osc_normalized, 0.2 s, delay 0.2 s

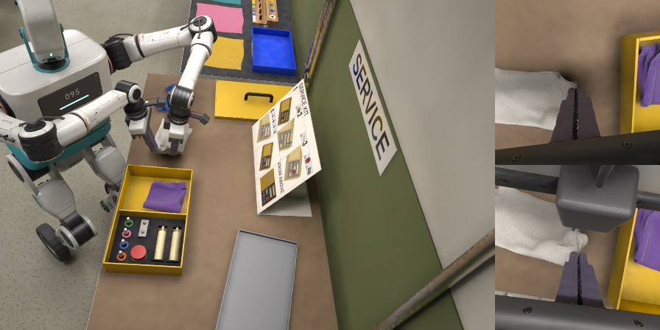R 331 148 72, 16 18 -97, 68 -74 -2, 2. L 379 198 57, -10 -6 -99, 67 -74 -2, 3. Base. Camera 1080 -416 1131, -34 54 -77, 75 65 13

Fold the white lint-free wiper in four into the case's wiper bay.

[0.001, -0.002, -0.001, -0.015, -0.002, 0.000, 1.00, 0.004, 0.001, 0.011, 0.000, 0.000, 0.000, 0.99, 0.000, 0.000, 0.000]
